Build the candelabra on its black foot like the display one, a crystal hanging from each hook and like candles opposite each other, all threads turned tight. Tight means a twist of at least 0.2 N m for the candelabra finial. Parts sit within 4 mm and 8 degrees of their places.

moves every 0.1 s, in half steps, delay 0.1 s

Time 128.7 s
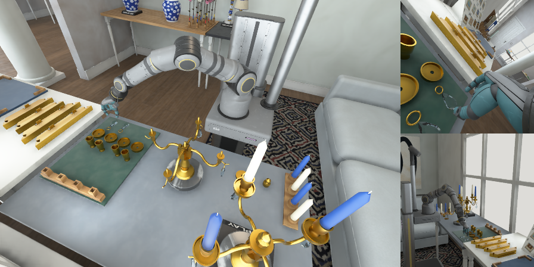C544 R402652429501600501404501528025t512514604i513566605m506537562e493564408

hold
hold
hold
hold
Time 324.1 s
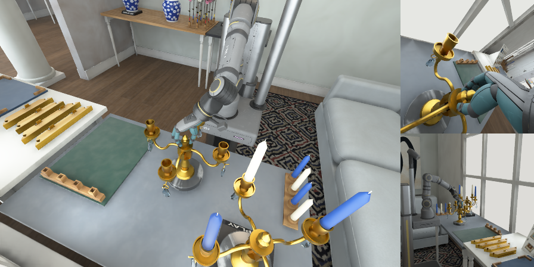C544 R495617359500600500401500489020t511523604i520555605m506556605e538537433

R498504500500528500500
R498504500500530500500
R498502502500530500500t507522493
R498502502500530500500
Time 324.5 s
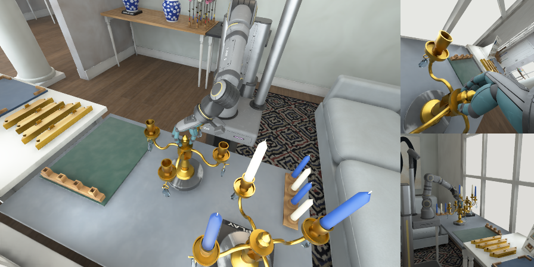C544 R495617359500600500400500504019t509523604i521554605m505556605e536537429

R498502502500528500500
R498502500500528500500t509522493
R498502500500528500500
R498504500500530500500t511522493i498490497
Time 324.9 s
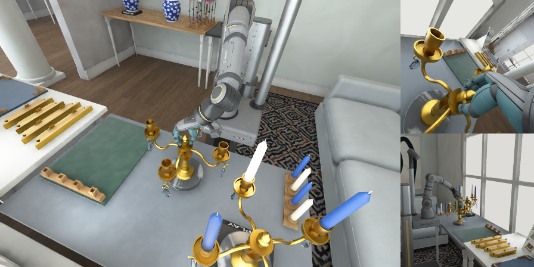C544 R495617359500600500402500519019t508523604i520554605m505555605e534538426

R498502498500530500500
R498504498500530500500
R496502497500530500500
R496502497500530498500t513521492i497489496
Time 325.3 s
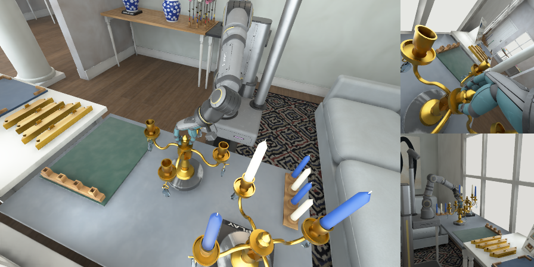C544 R495617359500600500406500534018t507524604i521555605m505555604e532539423

R496502497500530498500
R496502497500528500500
R496502497500528500500t515522492m500492497
R497502495500530500500
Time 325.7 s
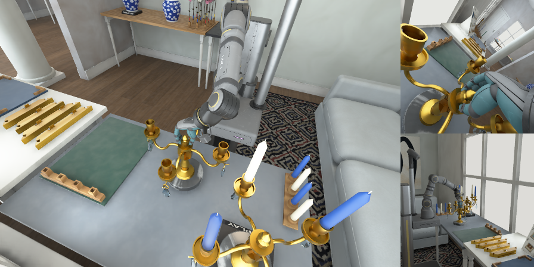C544 R495617359500600500412500548018t506524603i521555605m505554604e530540420

R497502495500530500500t517522492i497488496
R497502495500530500500e480510481
R497502493500530500500
R495502493500530500500
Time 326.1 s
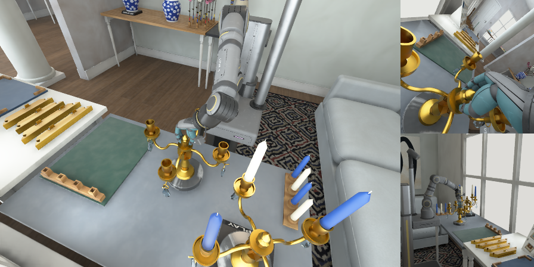C544 R495617360500600501421500561017t506525603i520555605m505553604e528541417

R495502493500530500500
R493502493498528500500
R493504493498530500500
R493504493498528500500i498486495m500496498
